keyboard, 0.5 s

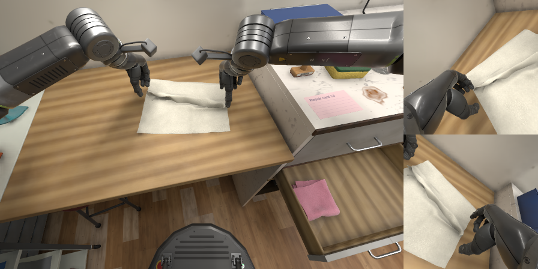R 74 386 405, 1 99 -10, -10 10 99, 54, tips 15 3 126, 18 93 127, 5 52 106, -11 41 91, -20 35 75. L -188 386 431, -1 99 -11, -10 -11 -99, 36, tips 15 -21 124, 21 -72 126, 4 -73 126, -12 -73 122, -28 -75 109. Base. Head 0 48. Camera 1261, 0 84 55, 100 0 0

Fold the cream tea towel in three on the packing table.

R> z42 thumb 0 -4 0 index 1 6 -2 middle 0 28 3 ring 1 43 7 little -7 59 7
